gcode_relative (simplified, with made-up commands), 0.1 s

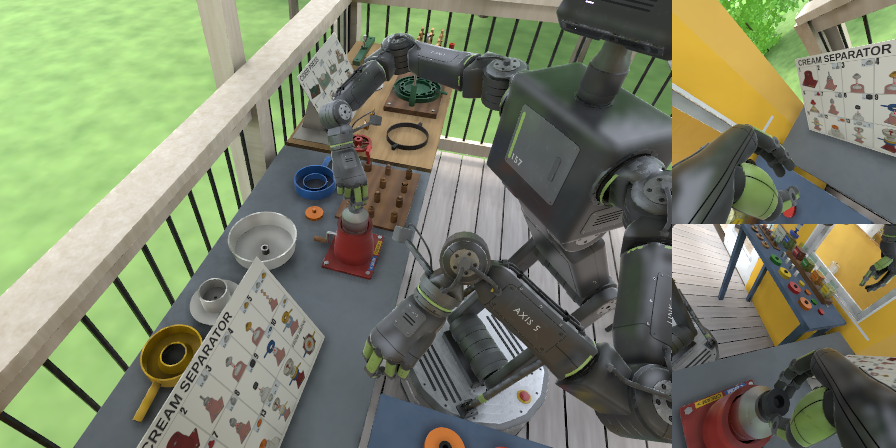R 399 -236 220, -2 0 -100, 0 100 0, 24, tips 13 27 124, 24 68 125, 7 65 124, -10 40 58, -21 40 53. L 527 247 323, 5 2 -100, -94 -33 -5, 17, tips 15 -31 124, 24 -63 125, 6 -63 125, -10 -40 66, -21 -39 60. Base. Camera 697 518 964, -21 -66 -72, -95 31 -1

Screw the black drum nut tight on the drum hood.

T1 G91 G1 X-0.4 Y0.2 Z0.0 A0.0 B0.1 C-9.2 S9.0
T1 M100 (thumb) 0.1 2.0 -1.0
T1 M100 (index) 0.2 -1.6 -0.6
T1 M100 (middle) -0.5 -1.3 -0.6
T1 M100 (ring) -0.4 0.8 -0.9
